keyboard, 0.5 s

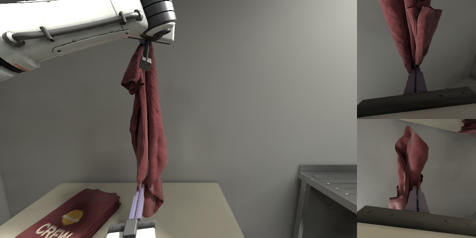R -149 339 425, -12 -28 95, -99 0 -12, 3. L -125 -221 459, -33 -26 91, -94 0 -34, 3. Base. Head -5 8. Camera 614, 0 14 99, 100 0 0

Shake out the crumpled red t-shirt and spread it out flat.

R> d67 r31 s6 k3 e1 l12 x3 L> a19 f15 w5 e5 l15 x3
